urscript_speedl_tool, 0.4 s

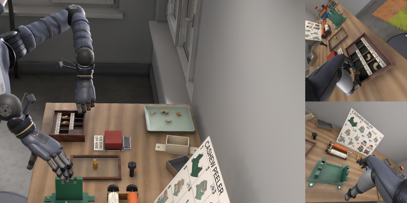R -234 906 1131, 0 100 0, 97 0 -23, 96, tips 15 -12 123, 21 106 124, 4 106 125, -13 107 122, -28 104 102. L -218 1077 1720, -1 98 20, -9 -20 98, 1, tips 18 -34 106, 19 -56 108, 7 -45 63, -11 -43 56, -22 -42 51. Base. Camera 1121, 3 51 86, 100 -6 0

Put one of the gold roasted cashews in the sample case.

speedl(in_tool([0.000, 0.000, 0.000, 0.00, 0.00, 0.00]), a=5) # right
rq_move(0) # right
set_thumb([0.000, 0.000, 0.000]) # right
set_index([0.000, 0.000, 0.000]) # right
set_middle([0.000, 0.000, 0.000]) # right
set_ring([0.000, 0.000, 0.000]) # right
set_little([0.000, 0.000, 0.000]) # right
speedl(in_tool([0.013, -0.002, 0.009, 0.00, 0.00, 0.01]), a=5) # left
rq_move(255) # left
set_thumb([0.000, 0.000, 0.000]) # left
set_index([0.000, 0.000, 0.000]) # left
set_middle([0.000, 0.000, 0.000]) # left
set_ring([0.000, 0.000, 0.000]) # left
set_little([0.000, 0.000, 0.000]) # left
set_base([0.000, 0.000, 0.000])
